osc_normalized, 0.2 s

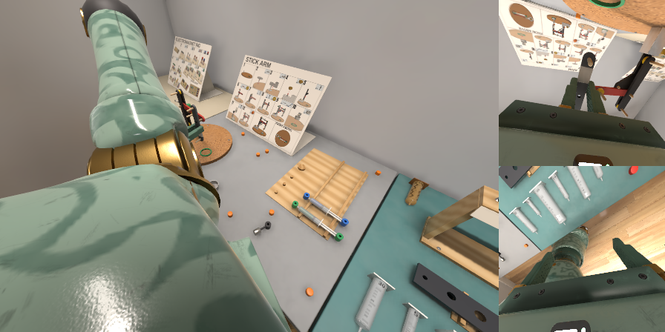R 346 -222 254, 0 0 -100, 0 -100 0, 110. L 198 598 135, 85 53 0, -53 85 1, 19. Base. Head 66 46. Camera 161 74 456, 28 64 -72, 91 -41 0

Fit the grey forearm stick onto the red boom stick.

[0.000, 0.000, 0.000, 0.000, 0.000, 0.000, -1.00, 0.026, 0.009, -0.001, 0.012, -0.005, 0.001, 1.00, 0.000, 0.000, 0.000, 0.000, 0.000]
